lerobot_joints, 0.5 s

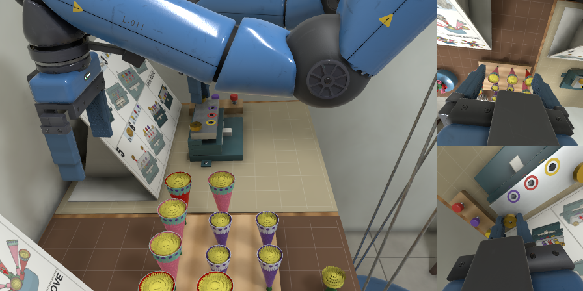R joints 11 17 74 0 -91 -168, 531 -302 878, 0 0 -100, 38 92 0, 26. L joints -3 29 84 0 -113 3, 595 187 1040, 0 0 -100, 0 -100 0, 94. Torso joints 805. Base. Camera 343 629 1343, 13 -83 -55, -99 -12 -5
{"right_j1.pos": 10.8, "right_j2.pos": 17.2, "right_j3.pos": 73.6, "right_j4.pos": 0.0, "right_j5.pos": -91.1, "right_j6.pos": -168.2, "right_grip.pos": 28, "left_j1.pos": -3.2, "left_j2.pos": 29.3, "left_j3.pos": 84.0, "left_j4.pos": 0.0, "left_j5.pos": -113.3, "left_j6.pos": 3.2, "left_grip.pos": 100, "t1.pos": 805.5, "forward.pos": 0.0, "left.pos": 0.0, "turn_left.pos": 0.0}

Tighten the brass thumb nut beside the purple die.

{"right_j1.pos": 10.8, "right_j2.pos": 17.0, "right_j3.pos": 73.9, "right_j4.pos": 0.2, "right_j5.pos": -91.0, "right_j6.pos": -133.6, "right_grip.pos": 0, "left_j1.pos": -3.1, "left_j2.pos": 29.3, "left_j3.pos": 84.0, "left_j4.pos": 0.0, "left_j5.pos": -113.3, "left_j6.pos": 3.1, "left_grip.pos": 100, "t1.pos": 805.5, "forward.pos": 0.0, "left.pos": 0.1, "turn_left.pos": 0.0}
